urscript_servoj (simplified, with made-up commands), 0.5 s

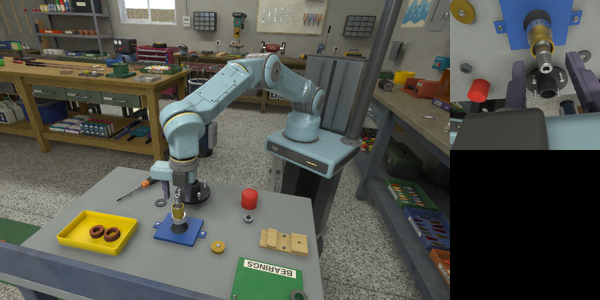R joints -3 63 7 48 -30 82 -53, 753 66 123, 1 0 -100, 62 -78 1, 43. Torso joints 577. Camera 1024 470 505, -63 -63 -46, -72 70 3
servoj([-0.0515, 1.0926, 0.1232, 0.8376, -0.5312, 1.4323, -0.9317])
rq_move(104)
set_torso([0.577])

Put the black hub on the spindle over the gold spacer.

servoj([0.0141, 0.8915, 0.1311, 1.1654, -0.4741, 1.2746, -0.8619])
rq_move(23)
